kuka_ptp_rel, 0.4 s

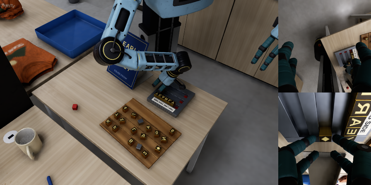R joints 44 49 -94 120 -116 88 -36, 196 -182 45, -39 -16 -90, 38 -92 0, 29, tips 18 -23 131, 19 22 130, -19 20 131, -19 -20 131. L joints 93 16 -78 77 -90 103 -29, 510 39 361, 0 0 -100, 0 -100 0, 112, tips 19 66 131, 19 -66 131, -19 -66 131, -19 66 131. Torso joints 746. Base. Camera 811 -626 836, -59 32 -75, 47 88 0

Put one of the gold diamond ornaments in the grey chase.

R: PTP_REL {A1 0.26, A2 0.30, A3 0.21, A4 0.75, A5 0.32, A6 0.43, A7 0.27}
R: GRIP(38.4)
R: SET_thumb({thumb_x 0.0, thumb_y 1.6, thumb_z -0.2})
R: SET_index({index_x 0.0, index_y 3.5, index_z 0.3})
R: SET_middle({middle_x 0.0, middle_y 1.0, middle_z -0.1})
